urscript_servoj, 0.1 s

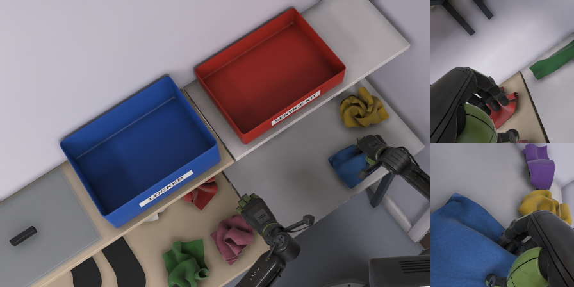R joints 2 32 -8 104 19 -65 22, 462 -321 18, 0 -1 -100, 99 -11 0, 37, tips 15 21 124, 21 72 125, 4 73 125, -13 68 122, -28 70 109. L joints 44 34 -70 120 -3 -83 74, 491 89 152, 37 0 -93, -93 0 -37, 34, tips 15 -22 124, 21 -71 125, 4 -71 125, -13 -71 122, -27 -73 109. Torso joints 473. Base. Camera 50 321 1932, 36 -13 -92, -55 -83 -10
servoj([0.0360, 0.5539, -0.1374, 1.8137, 0.3235, -1.1332, 0.3872]) # right
rq_move(158) # right
set_thumb([0.015, 0.021, 0.124]) # right
set_index([0.021, 0.072, 0.125]) # right
set_middle([0.004, 0.073, 0.125]) # right
set_ring([-0.013, 0.068, 0.122]) # right
set_little([-0.028, 0.070, 0.109]) # right
servoj([0.7657, 0.5978, -1.2292, 2.0917, -0.0571, -1.4495, 1.2971]) # left
rq_move(166) # left
set_thumb([0.015, -0.022, 0.124]) # left
set_index([0.021, -0.071, 0.125]) # left
set_middle([0.004, -0.071, 0.125]) # left
set_ring([-0.013, -0.071, 0.122]) # left
set_little([-0.027, -0.073, 0.109]) # left
set_torso([0.473])
set_base([0.000, 0.000, 0.0000])

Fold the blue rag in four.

servoj([0.0219, 0.5935, -0.1107, 1.7909, 0.3817, -1.0985, 0.3519]) # right
set_thumb([0.015, 0.021, 0.125]) # right
set_index([0.021, 0.071, 0.125]) # right
set_ring([-0.013, 0.067, 0.122]) # right
set_little([-0.028, 0.069, 0.109]) # right
set_middle([0.004, -0.072, 0.125]) # left
set_ring([-0.013, -0.071, 0.121]) # left
set_little([-0.028, -0.073, 0.110]) # left
